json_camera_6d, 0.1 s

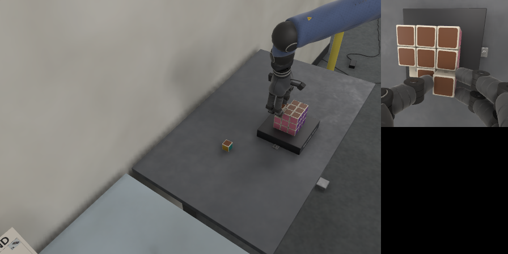R 353 -83 1278, 20 59 78, -60 70 -38, 28, tips 0 -26 176, 15 24 178, -15 25 178. Base. Camera 1013, -8 -71 -70
{"arm": {"position": [0.353, -0.083, 1.278], "rotation": [0.775, 0.392, -0.495, -0.600, 0.703, -0.382], "gripper": 0.028, "thumb": [0.000, -0.026, 0.176], "index": [0.015, 0.024, 0.178], "middle": [-0.015, 0.025, 0.178]}, "base": [0.000, 0.000, 0.000]}

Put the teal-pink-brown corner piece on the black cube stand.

{"arm": {"position": [0.354, -0.082, 1.281], "rotation": [0.775, 0.392, -0.496, -0.600, 0.703, -0.383], "gripper": 0.013, "thumb": [0.000, -0.021, 0.175], "index": [0.015, 0.019, 0.177], "middle": [-0.015, 0.021, 0.177]}, "base": [0.000, 0.000, 0.000]}
